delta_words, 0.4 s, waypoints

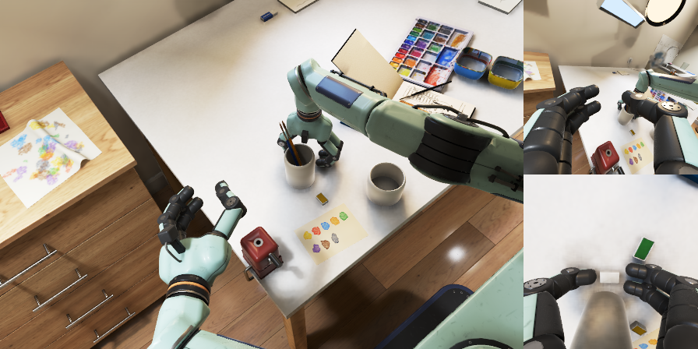R 29 973 682, -1 100 -2, 95 0 -32, 42, tips 0 -33 159, 15 31 159, -15 31 160. L -162 630 372, 1 25 97, 94 -34 8, 36, tips 0 30 176, 15 -28 178, -15 -28 178. Camera 975, -9 83 54, 99 10 0

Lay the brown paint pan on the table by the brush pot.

R right 0 tipaway 0 close 12t500506500i500494501m500493500 L right 0 open 1t500500501i500500500m500500500
